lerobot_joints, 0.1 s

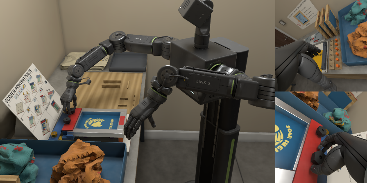R joints 89 60 -108 79 115 -40 -36, 585 -333 116, -1 0 -100, 76 65 -1, 42, tips 13 12 104, 20 66 105, 5 66 105, -9 34 55, -18 33 50. L joints 144 65 -127 115 87 -68 48, 501 284 360, 0 0 -100, -100 0 0, 81, tips 13 10 103, 18 -89 104, 3 -90 105, -11 -90 102, -24 -88 86. Torso joints 786. Base. Camera 873 1029 962, -38 -79 -48, -89 45 -2
{"right_j1.pos": 89.2, "right_j2.pos": 60.2, "right_j3.pos": -107.7, "right_j4.pos": 78.6, "right_j5.pos": 115.0, "right_j6.pos": -39.7, "right_j7.pos": -35.6, "right_grip.pos": 52, "right_thumb_x.pos": 12.6, "right_thumb_y.pos": 12.1, "right_thumb_z.pos": 104.2, "right_index_x.pos": 20.1, "right_index_y.pos": 66.1, "right_index_z.pos": 105.0, "right_middle_x.pos": 4.9, "right_middle_y.pos": 66.4, "right_middle_z.pos": 104.9, "right_ring_x.pos": -8.6, "right_ring_y.pos": 33.8, "right_ring_z.pos": 55.5, "right_little_x.pos": -18.1, "right_little_y.pos": 32.6, "right_little_z.pos": 50.2, "left_j1.pos": 143.9, "left_j2.pos": 64.9, "left_j3.pos": -126.9, "left_j4.pos": 114.9, "left_j5.pos": 87.3, "left_j6.pos": -67.5, "left_j7.pos": 48.3, "left_grip.pos": 100, "left_thumb_x.pos": 12.7, "left_thumb_y.pos": 10.3, "left_thumb_z.pos": 103.3, "left_index_x.pos": 17.7, "left_index_y.pos": -89.1, "left_index_z.pos": 104.2, "left_middle_x.pos": 3.3, "left_middle_y.pos": -89.6, "left_middle_z.pos": 105.2, "left_ring_x.pos": -10.5, "left_ring_y.pos": -90.1, "left_ring_z.pos": 102.1, "left_little_x.pos": -23.7, "left_little_y.pos": -87.9, "left_little_z.pos": 85.7, "t1.pos": 785.6, "forward.pos": 0.0, "left.pos": 0.0, "turn_left.pos": 0.0}

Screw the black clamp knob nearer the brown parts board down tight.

{"right_j1.pos": 88.2, "right_j2.pos": 60.1, "right_j3.pos": -106.3, "right_j4.pos": 77.6, "right_j5.pos": 117.3, "right_j6.pos": -41.0, "right_j7.pos": -40.1, "right_grip.pos": 52, "right_thumb_x.pos": 12.5, "right_thumb_y.pos": 12.3, "right_thumb_z.pos": 104.2, "right_index_x.pos": 20.1, "right_index_y.pos": 66.0, "right_index_z.pos": 105.0, "right_middle_x.pos": 4.9, "right_middle_y.pos": 66.3, "right_middle_z.pos": 105.0, "right_ring_x.pos": -8.7, "right_ring_y.pos": 33.7, "right_ring_z.pos": 54.8, "right_little_x.pos": -17.9, "right_little_y.pos": 32.5, "right_little_z.pos": 50.2, "left_j1.pos": 143.9, "left_j2.pos": 64.9, "left_j3.pos": -126.9, "left_j4.pos": 115.0, "left_j5.pos": 87.3, "left_j6.pos": -67.6, "left_j7.pos": 48.3, "left_grip.pos": 100, "left_thumb_x.pos": 12.7, "left_thumb_y.pos": 10.3, "left_thumb_z.pos": 103.3, "left_index_x.pos": 17.7, "left_index_y.pos": -89.1, "left_index_z.pos": 104.2, "left_middle_x.pos": 3.3, "left_middle_y.pos": -89.6, "left_middle_z.pos": 105.2, "left_ring_x.pos": -10.5, "left_ring_y.pos": -90.1, "left_ring_z.pos": 102.1, "left_little_x.pos": -23.7, "left_little_y.pos": -87.9, "left_little_z.pos": 85.7, "t1.pos": 785.7, "forward.pos": -0.2, "left.pos": 0.0, "turn_left.pos": 0.0}
